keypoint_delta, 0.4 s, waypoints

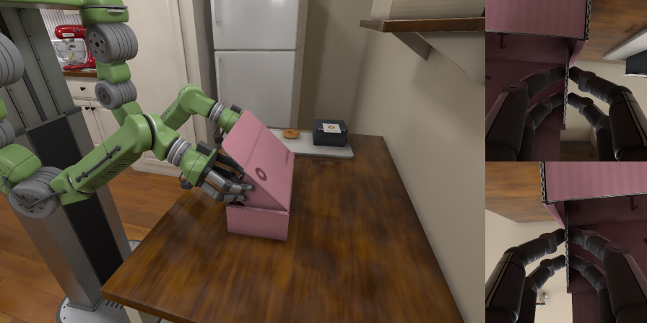R -3 321 441, 86 47 -22, 27 -4 96, 0, tips 18 -5 146, 18 7 146, -18 7 146, -18 -5 145. L 57 320 701, 86 47 -20, 20 4 98, 1, tips 19 9 146, 18 -8 146, -18 -9 147, -18 8 147. Base. Camera 444, -1 49 87, 100 3 0

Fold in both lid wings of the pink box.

R501502501501500500501500500t500520489i500471481m500471483r500527483 L481477501493519525484520485t500513500i500489500m500489500r500514500 B500500500
